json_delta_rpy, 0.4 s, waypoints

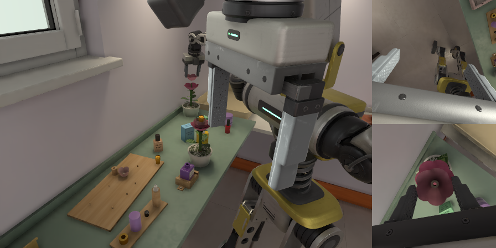R 8 -792 248, 0 -21 -98, -100 5 -1, 58. L 397 282 517, 0 0 -100, 0 -100 0, 110. Base. Camera 536 471 655, -32 -82 -46, -93 36 1

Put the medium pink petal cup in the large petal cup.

{"right": {"position": {"x": 1.6, "y": -2.3, "z": -14.3}, "grip": 0.51}, "left": {"position": {"x": 0.0, "y": -0.1, "z": 0.0}}, "base": {"forward": -0.1, "left": 0.0, "turn_left": 0.0}}
